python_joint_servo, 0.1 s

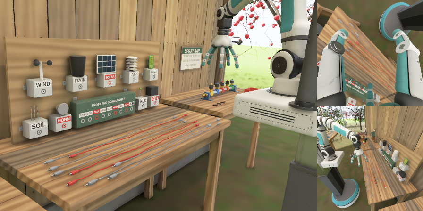R joints 23 5 111 0 64 -113, 475 -178 385, 0 0 -100, 0 100 0, 158, tips 0 -90 147, 85 -28 147, 53 73 147, -53 73 147, -85 -28 147. Torso joints 766. Base. Camera -300 1095 514, 66 -71 -25, -72 -69 6
arm.servo_j([0.406, 0.094, 1.936, 0.000, 1.112, -1.976])
arm.gripper.move(0.158)
arm.move_thumb(0.000, -0.090, 0.147)
arm.move_index(0.085, -0.028, 0.147)
arm.move_middle(0.053, 0.073, 0.147)
arm.move_ring(-0.053, 0.073, 0.147)
arm.move_little(-0.085, -0.028, 0.147)
torso.move(0.766)
base.move(0.000, 0.000, 0.000)

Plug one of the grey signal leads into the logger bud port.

arm.servo_j([0.405, 0.095, 1.934, -0.001, 1.113, -1.975])
base.move(0.042, 0.008, 0.024)
